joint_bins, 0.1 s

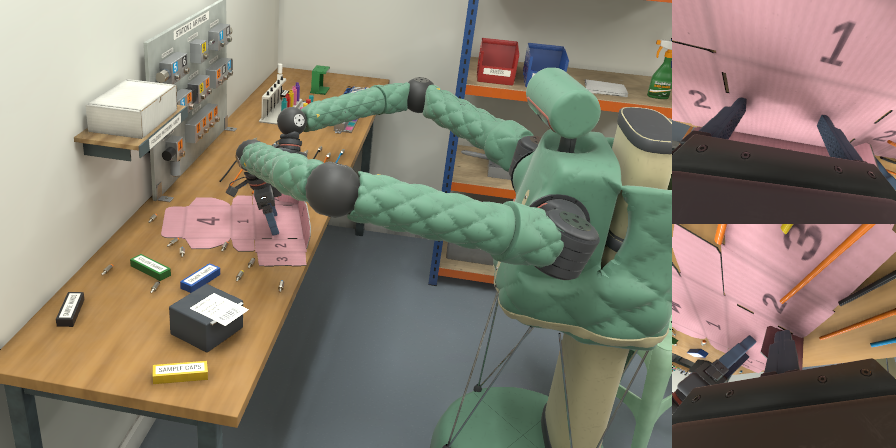R joints 97 54 -97 100 -62 69 -104, 787 -228 40, -5 50 -86, -59 -71 -38, 0. L joints 106 16 -112 83 125 -80 71, 795 -67 17, -29 -7 -95, 23 -97 0, 100. Torso joints 456. Base. Camera 459 1755 990, 8 -88 -46, -99 -12 6

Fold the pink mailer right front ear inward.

126 125 130 129 128 130 118 0 128 128 128 128 128 128 128 232 128 128 128 128
